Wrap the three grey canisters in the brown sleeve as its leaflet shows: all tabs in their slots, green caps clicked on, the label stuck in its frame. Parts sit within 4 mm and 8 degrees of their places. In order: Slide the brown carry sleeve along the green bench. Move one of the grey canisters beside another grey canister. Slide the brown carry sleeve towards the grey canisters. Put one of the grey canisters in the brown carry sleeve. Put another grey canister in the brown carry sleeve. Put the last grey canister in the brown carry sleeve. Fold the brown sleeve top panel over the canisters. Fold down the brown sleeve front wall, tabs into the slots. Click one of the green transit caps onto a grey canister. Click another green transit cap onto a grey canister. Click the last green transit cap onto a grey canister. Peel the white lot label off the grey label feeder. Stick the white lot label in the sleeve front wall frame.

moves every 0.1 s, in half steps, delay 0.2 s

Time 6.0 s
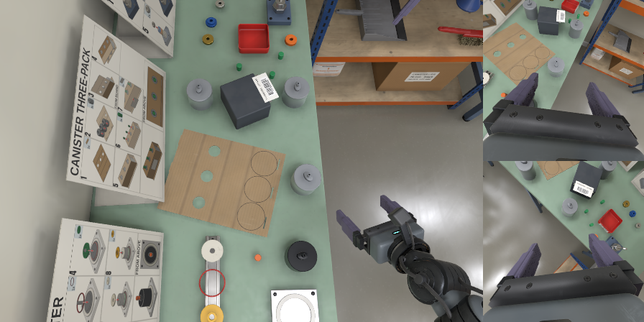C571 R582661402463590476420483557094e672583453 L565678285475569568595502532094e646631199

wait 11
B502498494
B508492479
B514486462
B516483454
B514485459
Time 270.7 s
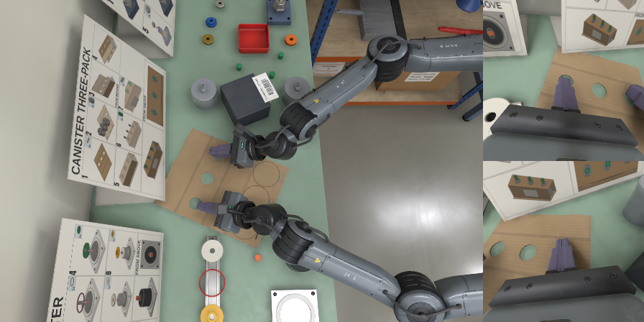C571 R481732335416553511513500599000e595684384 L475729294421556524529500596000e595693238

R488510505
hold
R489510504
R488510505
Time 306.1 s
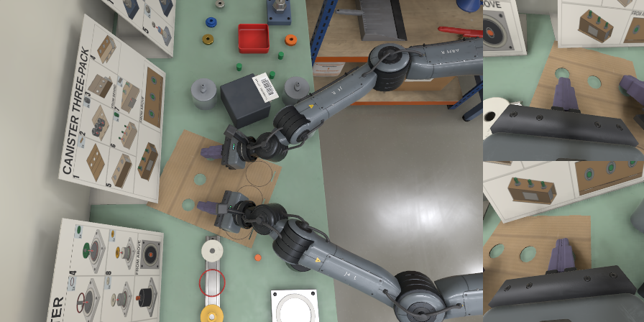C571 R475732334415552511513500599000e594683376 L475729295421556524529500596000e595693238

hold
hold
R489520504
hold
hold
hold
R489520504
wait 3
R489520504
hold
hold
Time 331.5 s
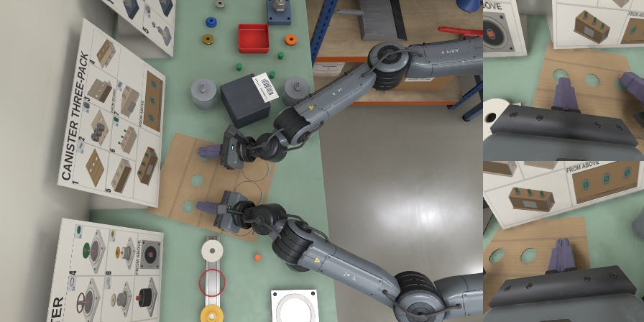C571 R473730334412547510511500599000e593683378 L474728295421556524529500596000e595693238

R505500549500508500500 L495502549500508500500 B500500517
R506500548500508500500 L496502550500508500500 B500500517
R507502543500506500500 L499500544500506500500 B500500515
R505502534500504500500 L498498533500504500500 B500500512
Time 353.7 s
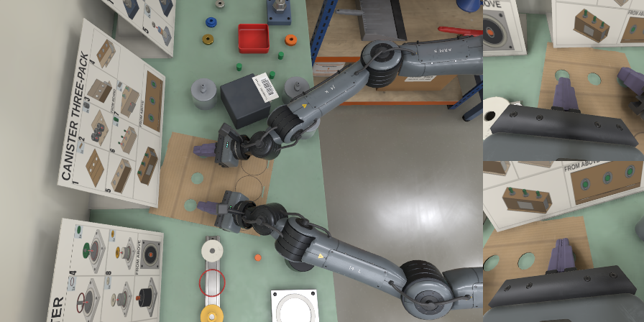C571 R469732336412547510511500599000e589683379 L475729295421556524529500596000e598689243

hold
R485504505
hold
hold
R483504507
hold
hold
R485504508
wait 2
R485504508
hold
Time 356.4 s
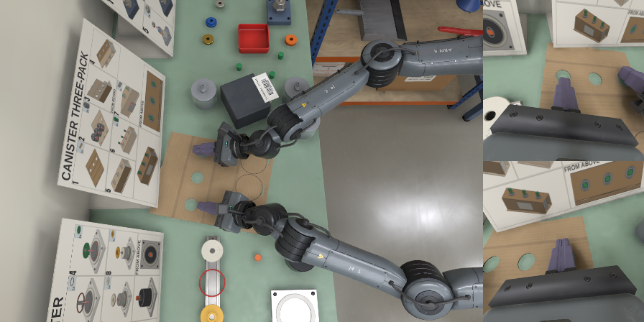C571 R469732336412547509511500599000e589683379 L475729295421556524529500596000e598689243

hold
hold
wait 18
R483504507
hold
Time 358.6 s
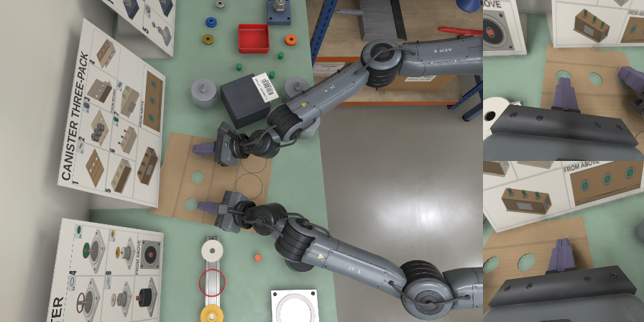C571 R469732337412547509511500599000e589683379 L475729295421556524529500596000e598689243

hold
hold
hold
hold
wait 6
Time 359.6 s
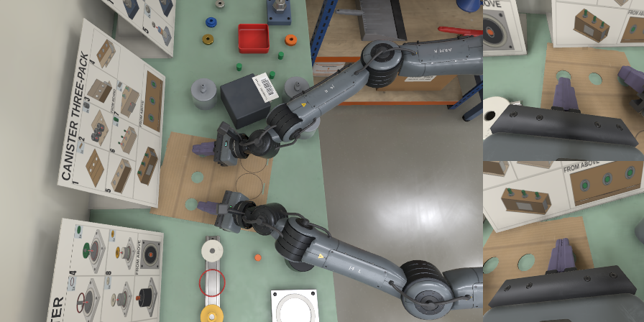C571 R469732337412547509511500599000e589683379 L475729295421556524529500596000e598689243

hold
R483506507
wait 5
R482508505
hold
hold
hold
hold
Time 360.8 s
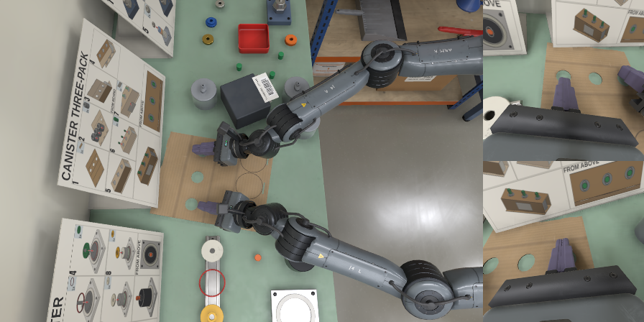C571 R469732337412547510511500599000e589683378 L475729295421556524529500596000e598689243

R481508507
hold
hold
hold
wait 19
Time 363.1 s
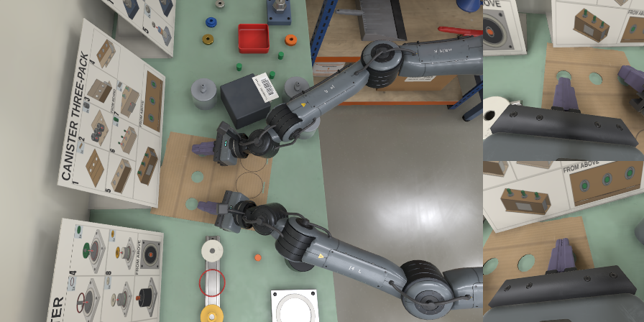C571 R468732337412547509511500599000e589683378 L475729295421556524529500596000e598689243

hold
hold
hold
hold
hold
hold
hold
hold
R481508507
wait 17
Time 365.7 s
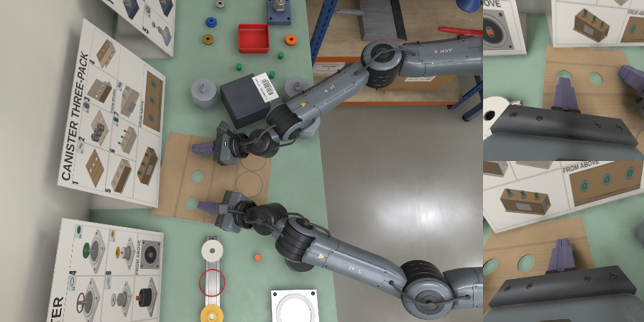C571 R468732337412547509511500599000e589682378 L475729295421556524529500596000e598689243

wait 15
R482508505
hold
hold
hold
hold
hold
hold
R482508505
hold
hold
hold
hold
hold
hold
R482508505
hold
hold
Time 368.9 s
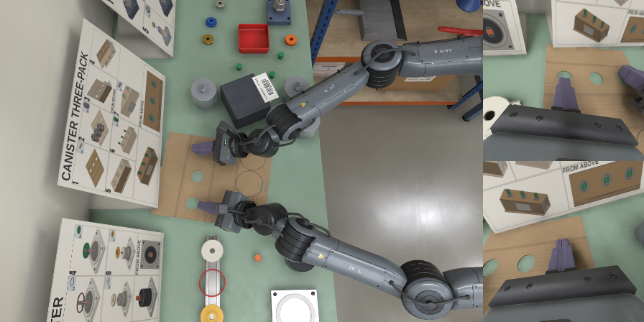C571 R468732337412547509511500599000e589682378 L475729295421556524529500596000e598689243

hold
hold
hold
hold
R482508505
hold
hold
hold
hold
hold
hold
R482508505
hold
hold
hold
hold
hold
hold
R482508505
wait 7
R482508505
hold
hold
hold
hold
hold
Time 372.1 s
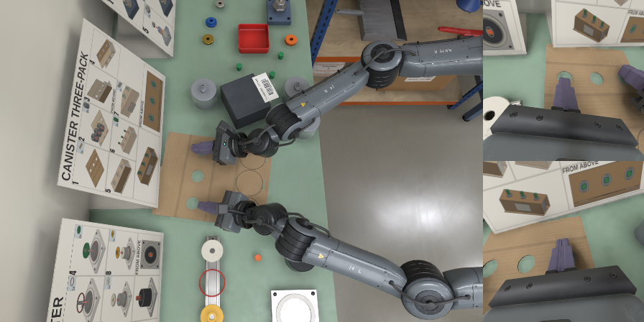C571 R468732337412547509511500599000e589682378 L475729295421556524529500596000e598689243

hold
hold
R482508505
hold
hold
hold
hold
hold
hold
R482508505
hold
hold
hold
hold
hold
hold
hold
R482508505
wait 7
R482508505
hold
hold
hold
hold
hold
hold
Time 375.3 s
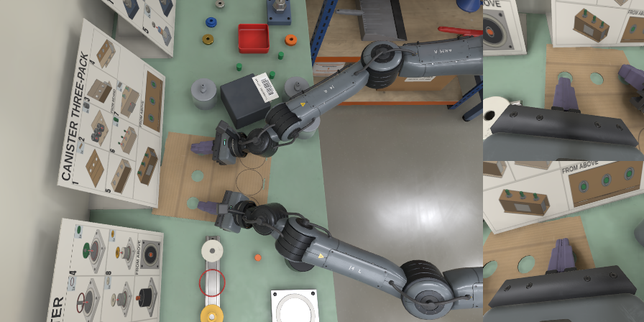C571 R468732338412547509511500599000e589682378 L475729295421556524529500596000e598689243

hold
hold
R482508505
hold
hold
hold
hold
hold
hold
hold
hold
hold
hold
hold
R482508505
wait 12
R482508505
hold
hold
hold
hold
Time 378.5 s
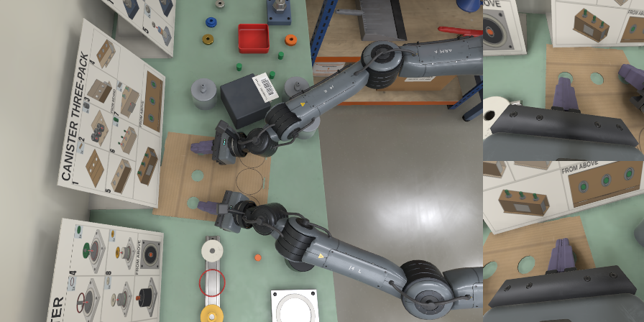C571 R467732338412547509511500599000e589682378 L475729295421556524529500596000e598689243

hold
R482508505
hold
hold
hold
hold
hold
hold
R482508505
hold
hold
hold
hold
hold
hold
R482508505
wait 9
R482508505
hold
hold
hold
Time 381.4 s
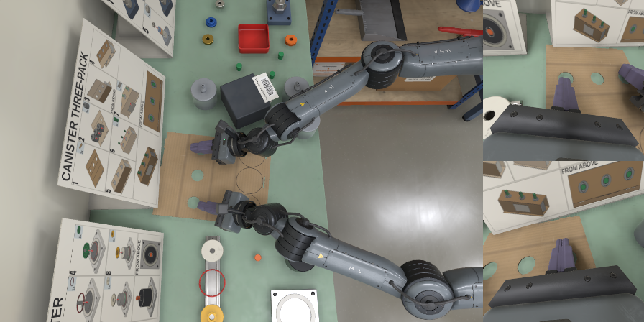C571 R467732338412547509511500599000e589682377 L475729295421556524529500596000e598689243

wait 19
R482508505
hold
hold
hold
hold
hold
hold
hold
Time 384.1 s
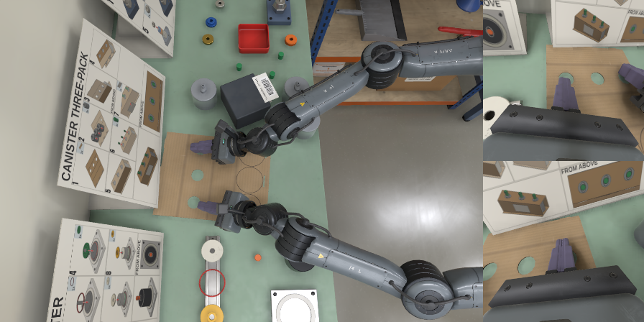C571 R467732338412547509511500599000e589682377 L475729295421556524529500596000e598689243

hold
hold
R482508505
hold
hold
hold
hold
hold
R482508505
hold
hold
hold
hold
hold
hold
R482508505
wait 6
R482508505
hold
hold
hold
hold
hold
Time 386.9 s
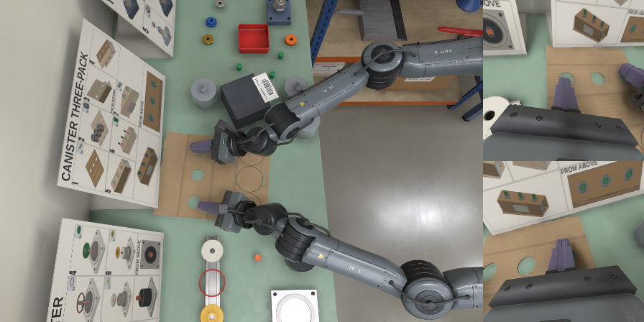C571 R467732338412547510511500599000e589682377 L475729295421556524529500596000e598689243

hold
hold
hold
R482508505
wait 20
